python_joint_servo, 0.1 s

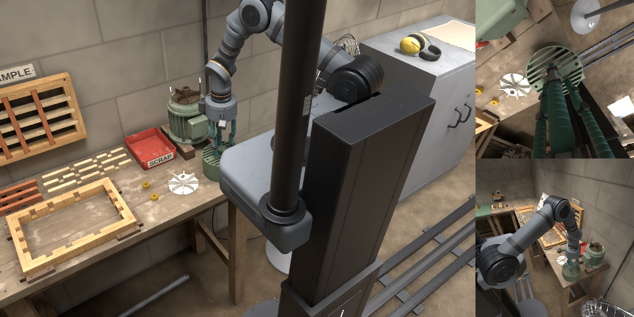R joints 85 -103 61 93 -8 29 0, 458 -33 95, 1 0 -100, 19 -98 0, 46. Torso joints 900. Base. Camera -424 538 915, 63 -45 -64, -58 -81 1
arm.servo_j([1.486, -1.798, 1.066, 1.631, -0.136, 0.505, -0.001])
arm.gripper.move(0.046)
torso.move(0.900)
base.move(0.000, 0.000, 0.000)

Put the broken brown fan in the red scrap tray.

arm.servo_j([1.467, -1.777, 0.972, 1.659, -0.155, 0.581, -0.025])
